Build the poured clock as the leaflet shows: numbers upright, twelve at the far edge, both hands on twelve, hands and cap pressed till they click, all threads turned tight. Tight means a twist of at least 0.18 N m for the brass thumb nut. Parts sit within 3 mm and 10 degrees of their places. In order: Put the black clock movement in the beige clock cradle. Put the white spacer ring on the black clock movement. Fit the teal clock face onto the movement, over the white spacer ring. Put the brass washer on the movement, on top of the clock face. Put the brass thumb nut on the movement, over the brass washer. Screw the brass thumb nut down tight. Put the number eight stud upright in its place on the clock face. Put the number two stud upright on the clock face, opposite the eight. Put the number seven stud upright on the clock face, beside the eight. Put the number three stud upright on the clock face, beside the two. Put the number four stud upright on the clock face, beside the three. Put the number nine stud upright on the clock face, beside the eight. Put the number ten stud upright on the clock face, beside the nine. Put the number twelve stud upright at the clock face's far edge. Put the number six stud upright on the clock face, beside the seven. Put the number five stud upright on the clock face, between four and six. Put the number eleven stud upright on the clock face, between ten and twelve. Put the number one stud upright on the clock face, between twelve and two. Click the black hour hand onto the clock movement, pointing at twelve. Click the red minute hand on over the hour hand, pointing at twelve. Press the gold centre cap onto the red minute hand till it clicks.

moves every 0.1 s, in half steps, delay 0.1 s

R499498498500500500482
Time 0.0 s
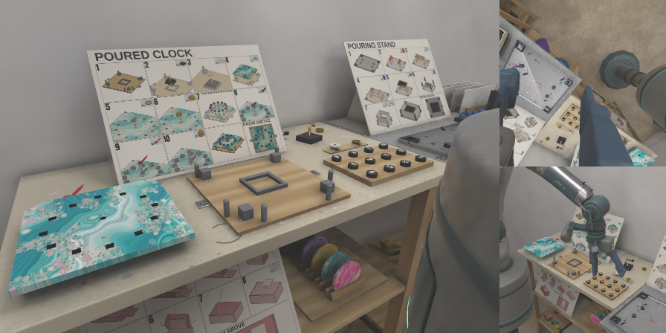C523 R655492383500600500439500421090e600383320

R491500504500496500500
R476506514500490500500
R453514531500482500500
R429524550498474501500
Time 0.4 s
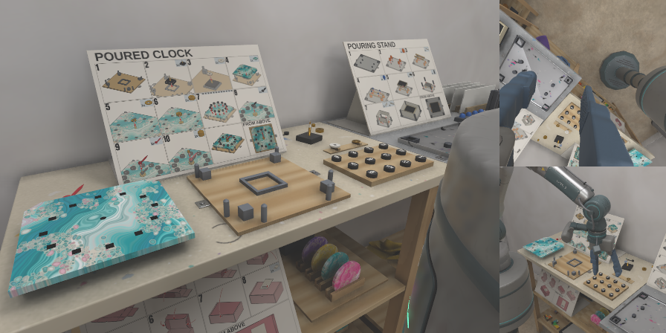C523 R652493385500600500443500418072e599383320

R414528561498466501500
R411530566500464502500
R409530563500464502500
R409530563500464502500
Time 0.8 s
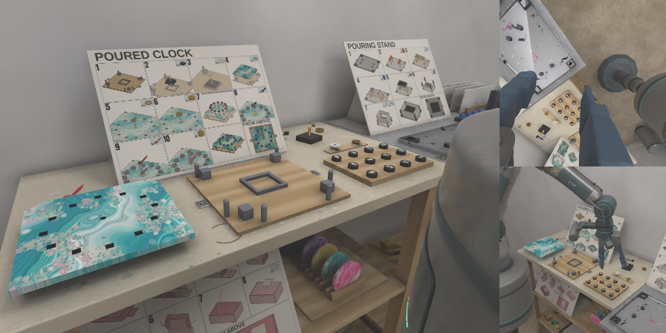C523 R634500398500600498464498407072e595385328

R411530566500464502500
R411530566500464502500
R411530566500464502500
R411532564498464500500
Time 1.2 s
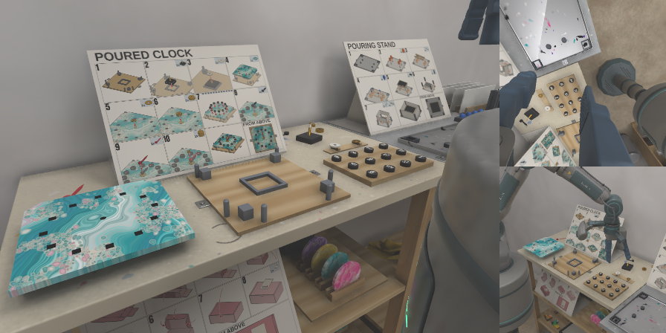C523 R614507412500600496490496401072e589389338

R413530564500464500500
R411530566500464502500
R411530566500464502500
R413530566500464500500
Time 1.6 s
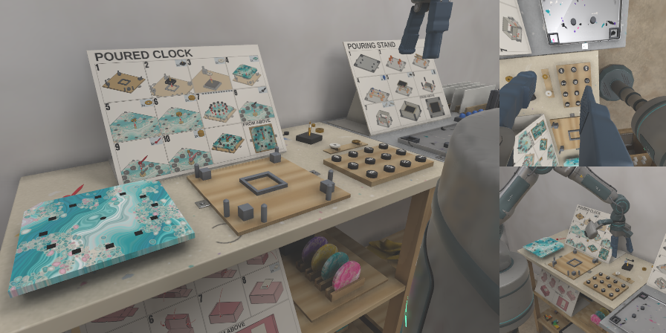C523 R595514426501600494517494402072e581397350

R413530566500464500500
R411530566500464502500
R411530566500464500500
R413530566500464500500
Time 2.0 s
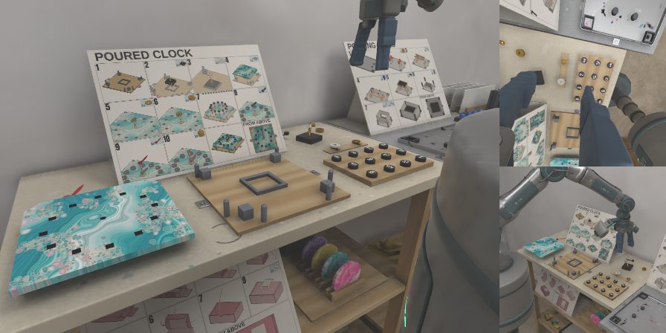C523 R576521441503600493543492410072e572408362

R413530566500466500500
R415530565500466500500
R428524554500470500500
R449516537502480500500
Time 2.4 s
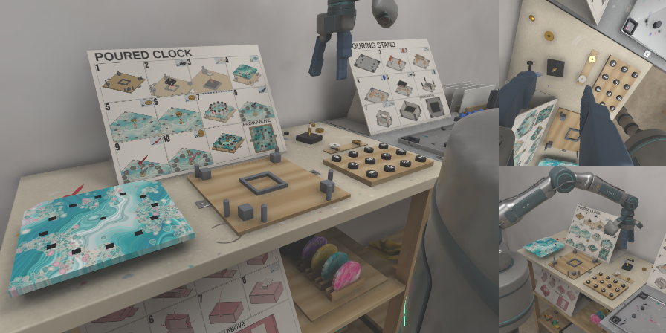C523 R557528455506600492564490424072e562423372

R472506520502490500500
R490500506502496500500
hold
hold
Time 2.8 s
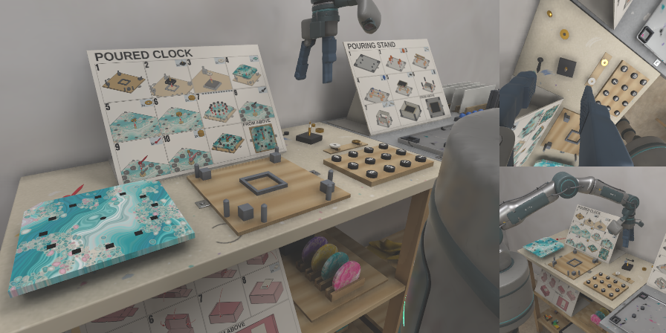C523 R552530459507600493570490429072e557431375

hold
hold
R501496496
R501494494
hold
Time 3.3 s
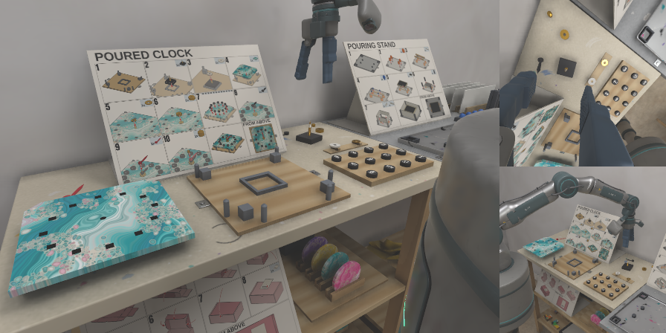C523 R552530459507600493570491429072e557431375

hold
R501496496
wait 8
R501500496
R501512496e499524504
R501530496e499542504
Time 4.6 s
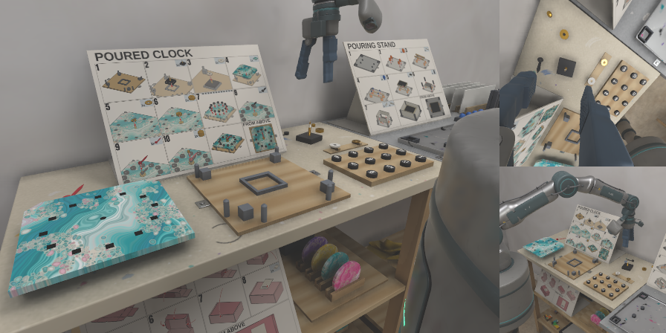C523 R552530459507600493570491429072e558431375

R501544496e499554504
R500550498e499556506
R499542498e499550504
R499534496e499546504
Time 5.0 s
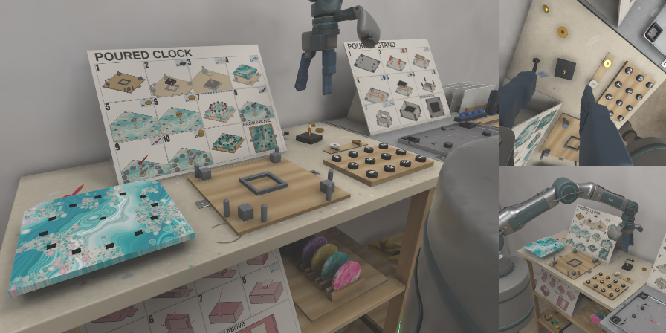C523 R552539459507600493570490429072e558439375

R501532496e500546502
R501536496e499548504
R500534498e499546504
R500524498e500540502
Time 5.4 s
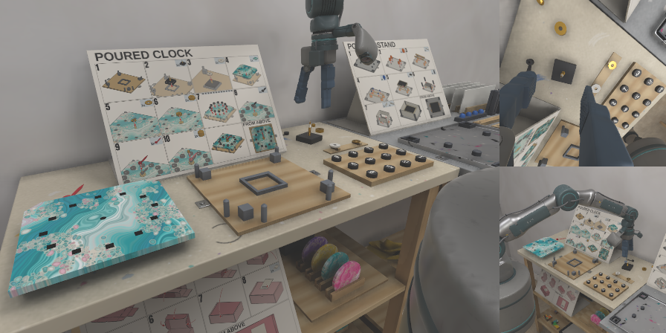C523 R552547459507600493570491429072e558447375

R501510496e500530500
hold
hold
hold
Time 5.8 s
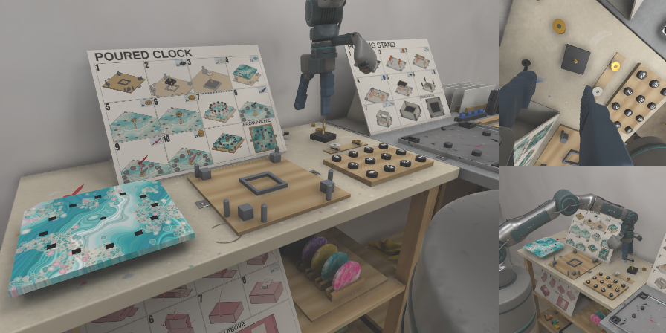C523 R552551459507600493570491429072e558452375

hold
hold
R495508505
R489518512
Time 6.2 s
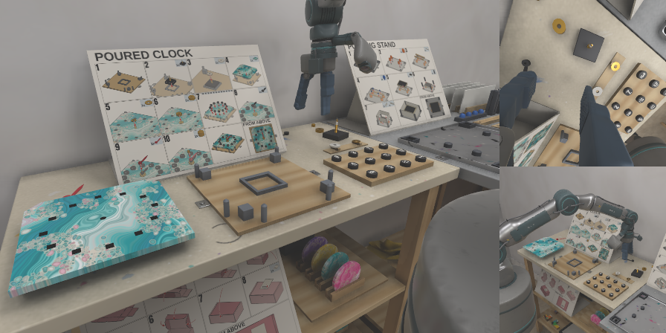C523 R552551459507600493570491429072e558452375

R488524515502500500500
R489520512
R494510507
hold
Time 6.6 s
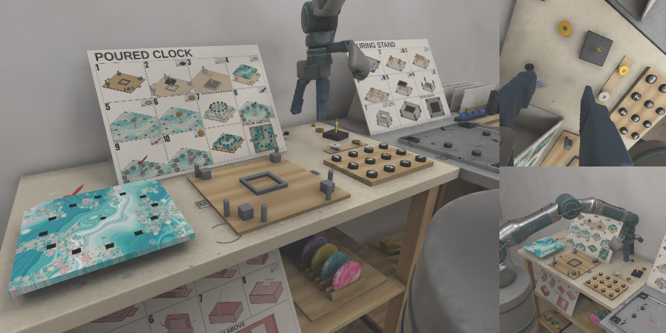C523 R550555462506600494569491429072e556458377

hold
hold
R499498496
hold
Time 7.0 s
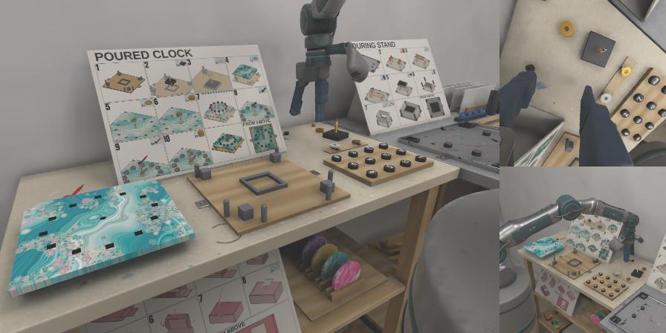C523 R549556463506600494570491429072e556459378

hold
hold
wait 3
R510492484
R521486466
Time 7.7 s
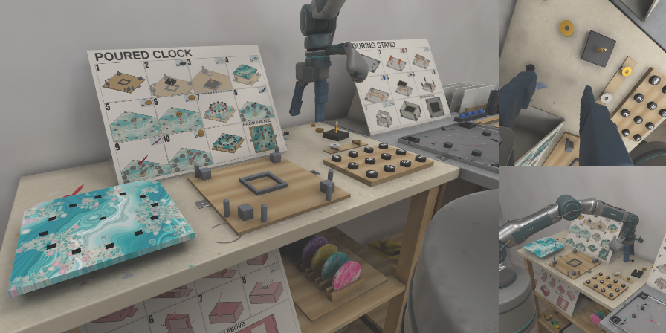C523 R549556462506600494570491429072e556459378

R536476441
R545470421
R548468409
R546472409
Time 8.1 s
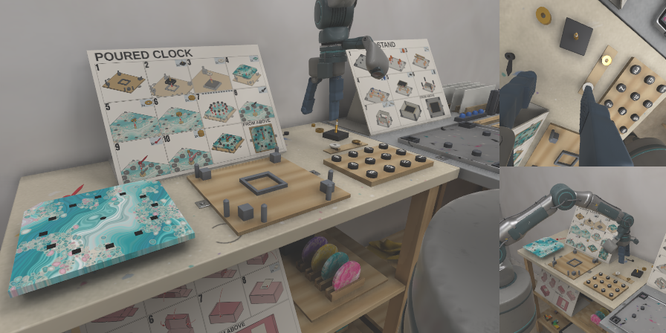C523 R558552450506600495570492429072e560444371

R535480428
R523488452
R508494477
R502496492
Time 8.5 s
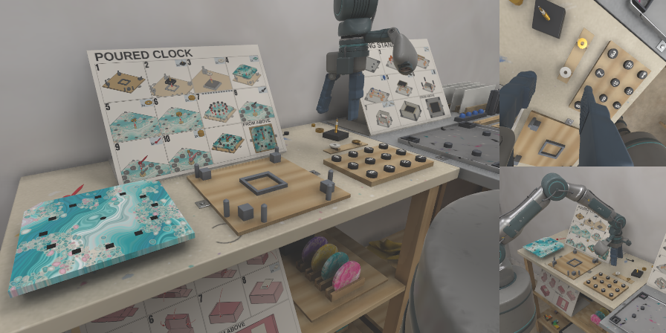C523 R564549437506600495570492429072e564430363

hold
hold
R501496496
B497494500
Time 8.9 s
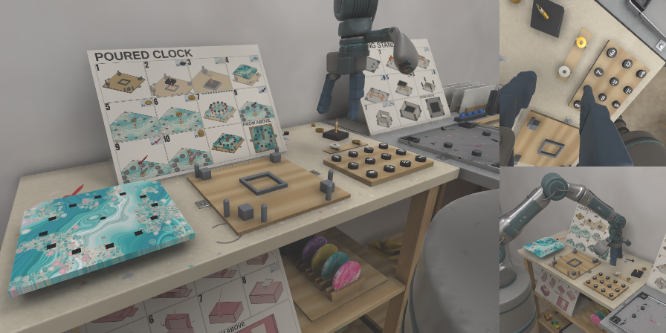C523 R564549437506600494570491429072e564430362

B493483500
B488471500
B483461500
B479452501
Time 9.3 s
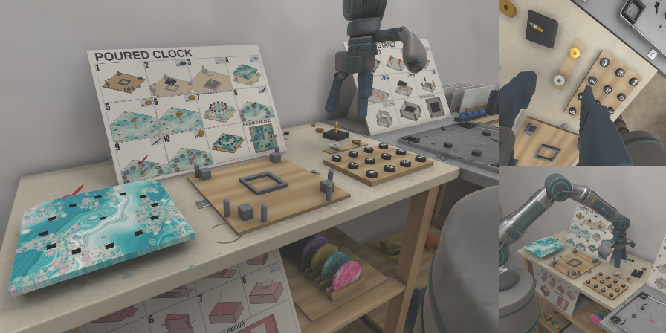C523 R572549441506600494570491429072e570430366

B477445501
B475441500
B475441500
B475443500
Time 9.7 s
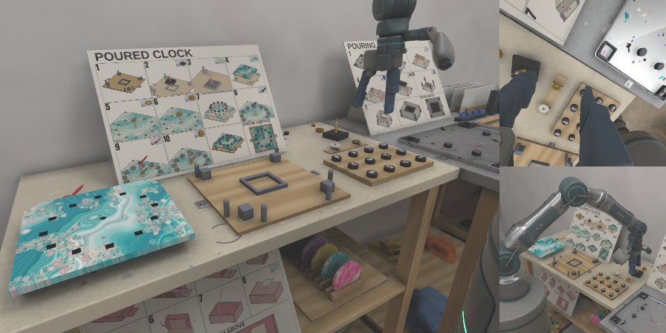C523 R595549453506600494570491429072e591430378

B477447500
B480453500
B484462500
B489473500
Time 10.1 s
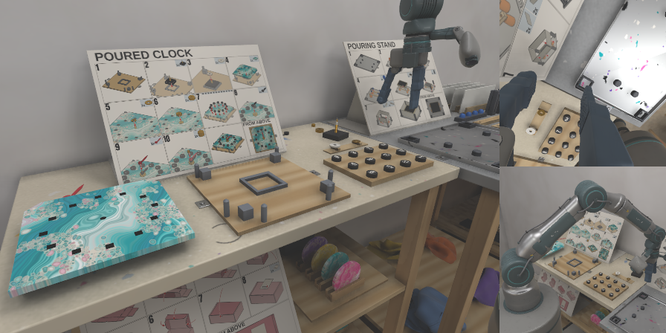C523 R615549465506600494570491429072e613430389

B494485500
hold
hold
hold
